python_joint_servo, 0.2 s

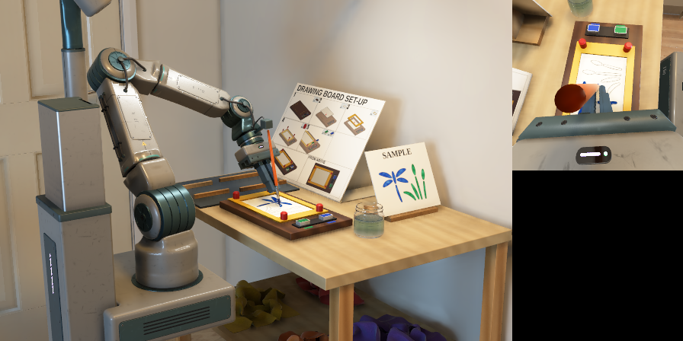R joints -102 40 -89 124 6 55 85, 407 86 71, 15 -56 -81, -97 -25 0, 6. Torso joints 358. Base. Camera -645 -1563 631, 50 83 -25, 85 -52 -1
arm.servo_j([-1.773, 0.703, -1.559, 2.156, 0.098, 0.956, 1.491])
arm.gripper.move(0.006)
torso.move(0.358)
base.move(0.000, 0.000, 0.000)

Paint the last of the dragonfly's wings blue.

arm.servo_j([-1.767, 0.712, -1.542, 2.144, 0.107, 0.963, 1.498])
arm.gripper.move(0.000)
